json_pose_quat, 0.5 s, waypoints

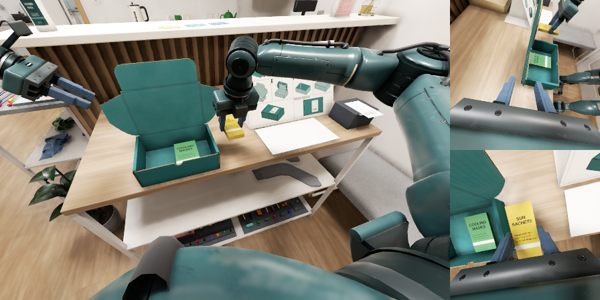R 504 -175 937, 25 0 -97, 0 -100 0, 49. L 601 192 1034, 0 -74 -67, -100 0 -1, 40. Base. Head -18 44. Camera 107 -25 1240, 68 -22 -70, -31 -95 0
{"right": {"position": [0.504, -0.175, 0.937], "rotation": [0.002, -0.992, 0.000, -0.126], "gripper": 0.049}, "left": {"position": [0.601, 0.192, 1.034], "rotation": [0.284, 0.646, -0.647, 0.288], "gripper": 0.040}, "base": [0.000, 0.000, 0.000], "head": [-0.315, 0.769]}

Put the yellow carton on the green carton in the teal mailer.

{"right": {"position": [0.508, -0.027, 0.926], "rotation": [0.003, -0.992, -0.001, -0.127], "gripper": 0.043}}
